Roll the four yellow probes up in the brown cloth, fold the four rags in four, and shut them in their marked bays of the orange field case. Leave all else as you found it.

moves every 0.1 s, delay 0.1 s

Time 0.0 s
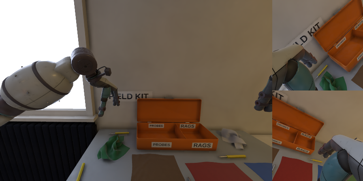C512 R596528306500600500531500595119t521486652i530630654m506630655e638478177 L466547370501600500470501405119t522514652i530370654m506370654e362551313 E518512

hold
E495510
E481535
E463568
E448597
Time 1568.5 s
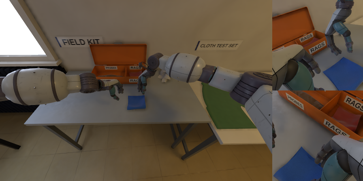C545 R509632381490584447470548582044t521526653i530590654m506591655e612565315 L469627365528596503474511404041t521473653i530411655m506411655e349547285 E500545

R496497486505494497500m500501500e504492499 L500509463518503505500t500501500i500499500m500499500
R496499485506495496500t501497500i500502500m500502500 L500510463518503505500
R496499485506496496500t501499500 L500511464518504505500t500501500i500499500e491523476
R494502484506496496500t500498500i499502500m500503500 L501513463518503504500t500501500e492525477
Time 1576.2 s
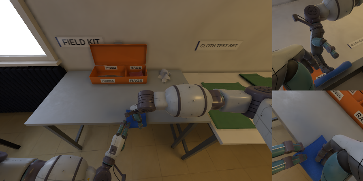C545 R502647325512595471464531588059t521518653i530598655m506598654e621575307 L484657316531542585486591460073t521488653i530395655m505395655e359609259 E500545

R505482501503499501500t501505500i499496499m500499500
R507480501506500503500t500501500i500498499
R511486501511501505500t500502500i500498500m500497500
R514493500515501506500t500505500i500496500m500497500
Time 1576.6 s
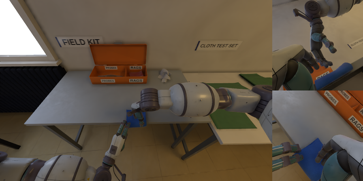C545 R504640326508598480463522590054t521521653i530595654m506596654e626572303 L484657316531542585486591460073t521488653i530395655m505395655e359609259 E500545

R515497498517501507500t500501500i500499500m500499500e526504474
R514499498517501507500t500502500i500498500m500498500e525506473
R514500499517501507500t500502500i500498500m500499500e524508471
R513501498517501507500t500509499i500494500m500497500
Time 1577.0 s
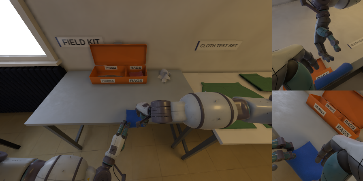C545 R509639327500600500463500593049t522523653i530592654m506594654e634574296 L484657316531542585486591460073t521488653i530395655m505395655e359609259 E500545

R513500498517501507500t500502500i500498500
R511502495517501506500t500502500i500499500m500499500
R508504493517501506500t500498500i500501500m500498500
R503506489517500507500t500498500i500501500e511519472
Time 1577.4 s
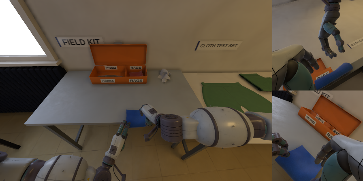C545 R514639327490596527466472590042t522528653i530589654m506591654e644581280 L484657316531542585486591460073t521488653i530395655m505395655e359609259 E500545

R500507487517500507500e508520474
R499508486517500506500i500501500e505523475
R499509486517500506500e503524475
R498510486518500507500t500498500i500502500m500502500e502524476
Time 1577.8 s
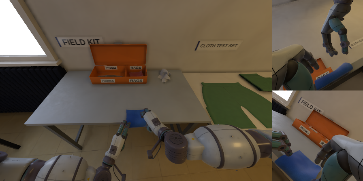C545 R514641323483587546469451582043t521526653i530590655m506590654e646587272 L484657316531542585486591460073t521488653i530395655m505395655e359609259 E500545

R498510486518500507500
R497514487517500506500t500497500i500503500m500503500
R495518489517500506500t500495500i500504500m500504500
R494521490517500507500t500497500i500502500m500503500
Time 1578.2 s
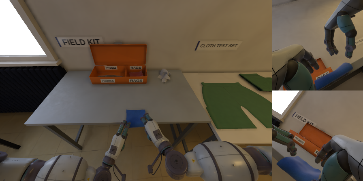C545 R512644319476572565475431567049t521524653i530593655m506593654e646596263 L484657316531542585486591460073t521488653i530395655m505395655e359609259 E500545

R494523491517500507500t500495500i500504500m500505500e487527491
R494524495516500506500t500498500i500502500m500502500e485524496
R494523502514499505500t500495500i500505500m500504500e484521501
R496519508511500504500t500498500i500502500m500501500
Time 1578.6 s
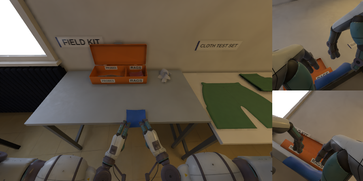C545 R510652317470552580482415549057t521519653i530597655m506597654e641607259 L484657316531542585486591460073t521488653i530395655m505395655e359610259 E500545

R498515510508500503500t500495500i500505500m500504500
R498508508t500493500i500507500m500507500
R499504504502500500500
hold
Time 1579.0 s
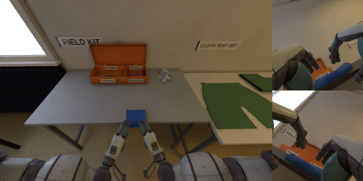C545 R509656320468543584485410541070t521513653i530604655m506603654e637612260 L484656316531542585486591460073t521488653i530395655m505395655e359609259 E500545

hold
R500499500
hold
hold
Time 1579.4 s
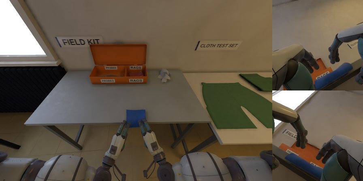C545 R509656320468543585485410540074t521511653i530605655m506605654e637612260 L484656316531542585486591460073t521488653i530395655m505395655e359609259 E500545

R500500502 L502500501
R500501504501500501500 L504501503
R500501505 L506501505
R501501505502500501500 L506501505
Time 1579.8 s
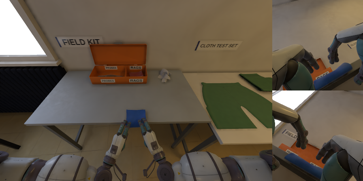C545 R509656321468542585485409539074t521511653i530606655m506605654e636612260 L485657317531542585486591460073t521488653i530395655m505395655e359610260 E500545

R501500505 L505500504501499500500
R500500505 L504501504
R500500505501500500500 L505501504
R500500505502500501500 L506500505
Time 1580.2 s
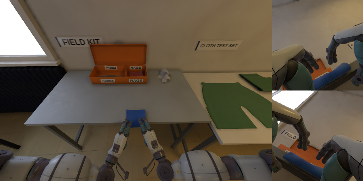C545 R509656323468541586486409538074t521511653i530606655m506605654e636612261 L487657318530541586486591461073t521488653i530395655m505395655e361612261 E500545

R500501505 L506500505
R500501505502500501500 L505500505
R500501505 L503501505501500500500t501501500
R500500505 L502501506502500499500
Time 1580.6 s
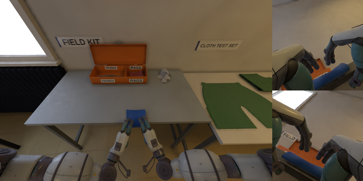C545 R509656325467538587487407535074t521511653i530606655m506605654e635612262 L489657320530541586486591461073t521489653i530395655m505395655e363613262 E500545

R500500505501501500500 L501501506
R501500505502501500500t501502500i500498500m500499500e497500505 L500501506501500499500
R501500505502500501500m500498500 L500501507502500500500
R500499505t500503500m500499500 L500501507502500500500
